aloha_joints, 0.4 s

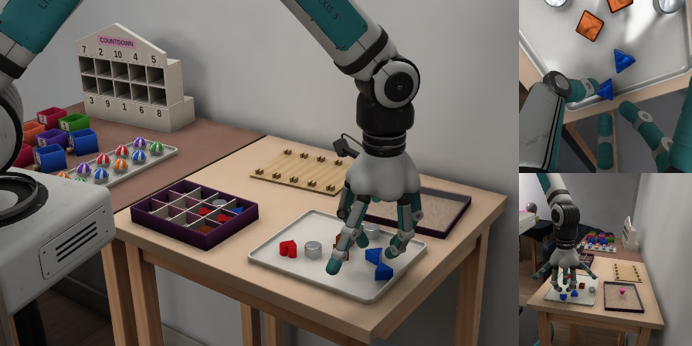R joints 46 35 105 1 41 39, 423 -379 62, 0 1 -100, 7 -100 -1, 32, tips 0 -24 147, 113 -36 129, 14 19 147, -15 19 147, -111 -36 131. Torso joints 661. Camera -480 -670 613, 80 43 -42, 46 -89 -4
[0.810, 0.604, 1.831, 0.013, 0.710, 0.686, 0.20, 0.000, -0.024, 0.147, 0.113, -0.036, 0.129, 0.014, 0.019, 0.147, -0.015, 0.019, 0.147, -0.111, -0.036, 0.131, 0.661]

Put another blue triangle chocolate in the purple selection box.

[0.822, 0.630, 1.818, 0.001, 0.695, 0.706, 0.20, 0.000, -0.024, 0.147, 0.112, -0.036, 0.129, 0.014, 0.019, 0.147, -0.015, 0.020, 0.147, -0.114, -0.037, 0.128, 0.661]
